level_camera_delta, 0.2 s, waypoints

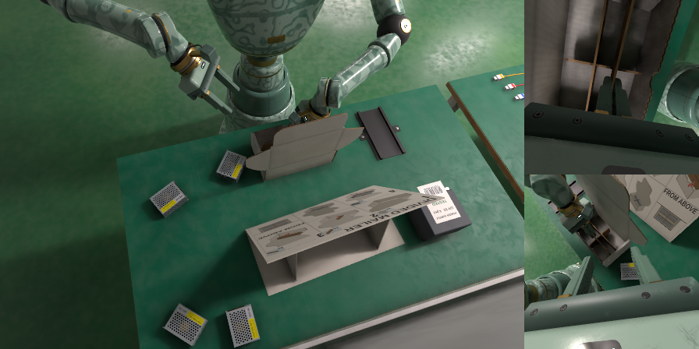R -60 640 503, 65 74 -17, -23 -2 -97, 57. L 133 884 545, -31 95 -9, -30 0 95, 2. Base. Camera 1737, 2 90 43, 100 -3 0

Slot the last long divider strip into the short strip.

R500500500 L500505500500500500501
